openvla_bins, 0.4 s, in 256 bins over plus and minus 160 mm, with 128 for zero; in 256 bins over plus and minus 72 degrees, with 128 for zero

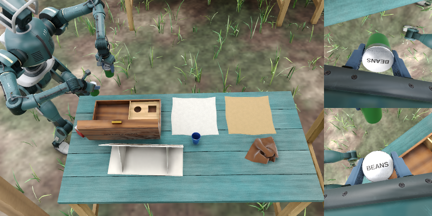R -413 -134 1795, 31 -4 95, 90 34 -28, 56. L -339 -246 1877, 4 57 82, -90 -34 28, 56. Base. Camera 1558, -4 -58 -82

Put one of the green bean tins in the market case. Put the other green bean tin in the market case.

128 128 128 128 128 128 112 128 128 128 128 128 128 111 136 174 124
